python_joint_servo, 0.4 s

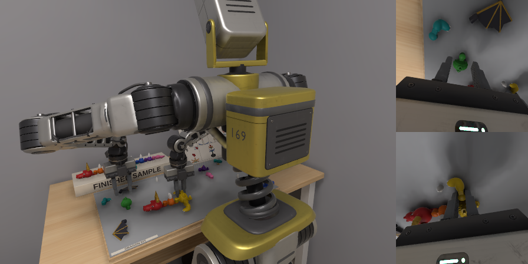R joints 73 5 -108 92 -109 72 -79, 335 45 35, 0 0 -100, -12 -99 0, 16. L joints 74 51 -98 99 -104 72 51, 429 247 69, -1 0 -100, 1 -100 0, 43. Torso joints 431. Base. Camera -405 377 516, 83 -48 -27, -51 -86 -4
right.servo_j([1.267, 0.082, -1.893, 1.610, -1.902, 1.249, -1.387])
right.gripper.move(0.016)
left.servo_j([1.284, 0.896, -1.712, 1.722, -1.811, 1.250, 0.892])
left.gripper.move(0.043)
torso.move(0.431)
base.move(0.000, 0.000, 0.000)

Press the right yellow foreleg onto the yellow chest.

right.servo_j([1.256, 0.080, -1.900, 1.596, -1.910, 1.237, -1.392])
right.gripper.move(0.000)
left.servo_j([1.237, 0.868, -1.723, 1.672, -1.840, 1.203, 0.894])
